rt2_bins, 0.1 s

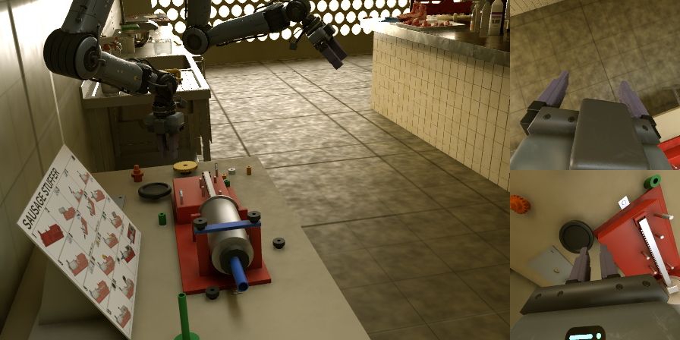R 17 -122 138, 0 0 -100, 100 0 0, 22. L 466 275 347, 64 6 -77, -3 -99 -10, 94. Base. Camera 640 -1433 643, -25 90 -37, 97 25 -4

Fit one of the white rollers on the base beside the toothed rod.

0 128 128 128 128 128 128 196 128 128 128 128 128 128 0 124 133 123
